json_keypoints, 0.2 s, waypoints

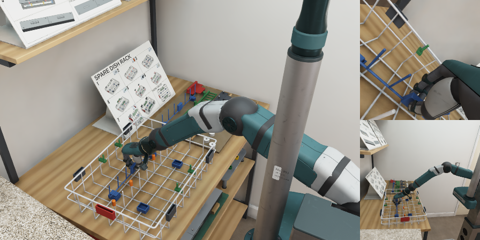R 197 735 58, 14 11 -98, 4 99 11, 6, tips 15 34 124, 24 55 126, 6 57 125. Base. Camera -600 87 998, 71 40 -58, 49 -87 0
{"arm": {"points": [180.6, 722.5, 176.3, 196.5, 722.2, 56.6, 197.7, 748.5, 59.6], "thumb": [15.2, 34.4, 124.4], "index": [24.4, 54.9, 126.0], "middle": [6.4, 56.7, 125.4]}, "base": [0.0, 0.0, 0.000]}

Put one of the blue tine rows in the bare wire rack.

{"arm": {"points": [181.2, 727.4, 176.3, 197.0, 726.6, 56.9, 197.9, 746.5, 58.6], "thumb": [20.2, 55.4, 117.4], "index": [21.4, 43.0, 121.1], "middle": [5.4, 46.7, 120.4]}}
